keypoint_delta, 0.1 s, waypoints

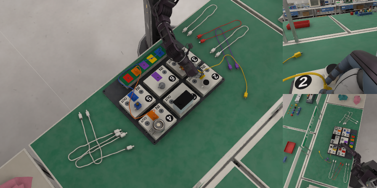R 248 1404 809, 70 70 15, 22 -1 -98, 3, tips 13 28 104, 13 50 105, 5 36 63, -8 34 55, -18 33 50. Base. Camera 1486, -5 90 44, 100 5 0

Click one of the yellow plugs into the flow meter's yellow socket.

R500500500500501495499501504t501503499i501495499m500500500r500500500l500500500 B500500500
